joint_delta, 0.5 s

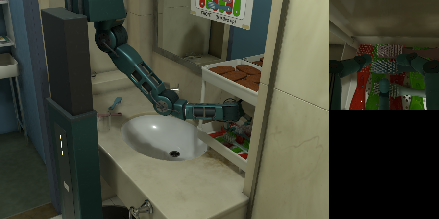R joints 62 40 60 77 -104 69, 498 -362 137, 65 14 -74, -37 -79 -48, 50, tips 0 -33 153, 29 17 152, -29 17 152. Torso joints 664. Base. Camera -636 -1215 855, 57 69 -43, 78 -63 3

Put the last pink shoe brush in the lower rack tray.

R587408678609476761510t500495500i505503500m496502500 B500500500
